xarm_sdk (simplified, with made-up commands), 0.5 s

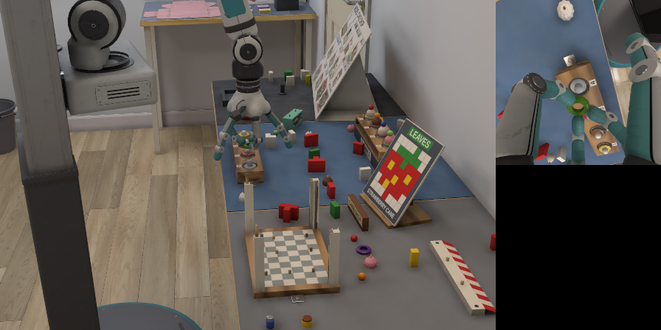R 386 -96 87, 0 0 -100, -1 100 0, 26, tips 0 -21 132, 93 -31 143, 12 17 132, -13 17 132, -93 -30 143. Base. Camera -121 -1567 756, 29 86 -42, 94 -33 -3
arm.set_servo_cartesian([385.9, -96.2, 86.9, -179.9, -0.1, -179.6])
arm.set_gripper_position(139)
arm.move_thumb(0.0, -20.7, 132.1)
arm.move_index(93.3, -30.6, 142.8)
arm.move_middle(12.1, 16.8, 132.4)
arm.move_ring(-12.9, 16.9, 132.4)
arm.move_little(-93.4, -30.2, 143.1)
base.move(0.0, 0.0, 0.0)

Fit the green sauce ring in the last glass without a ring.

arm.set_servo_cartesian([385.1, -96.9, 50.2, -179.9, -0.2, -179.6])
arm.set_gripper_position(59)
arm.move_thumb(0.0, -17.7, 130.2)
arm.move_index(93.4, -30.7, 142.7)
arm.move_middle(10.6, 14.8, 131.1)
arm.move_ring(-11.4, 14.3, 131.0)
arm.move_little(-93.1, -30.0, 143.3)
base.move(0.0, -0.1, 0.0)
